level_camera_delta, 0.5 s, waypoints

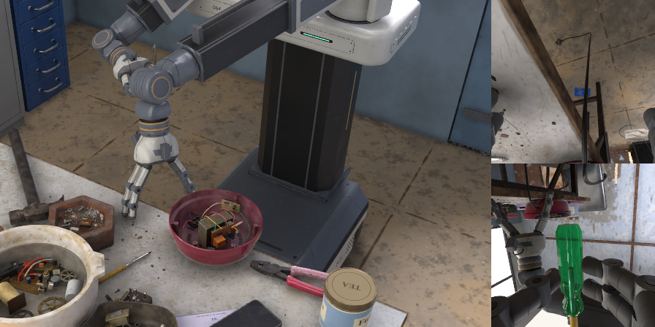R -156 875 1439, 56 0 -83, 83 -1 56, 15, tips 0 -18 145, 12 15 145, -12 15 145. L -115 961 1146, 10 95 -29, 80 10 59, 126, tips 0 75 146, 12 -76 146, -12 -74 146. Camera 1753, 4 60 80, 100 -6 0

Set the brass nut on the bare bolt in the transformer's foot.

R500500500500500500485t500523489i500483493m500484493 L500499501502541496500t500500500i500506502m500500500
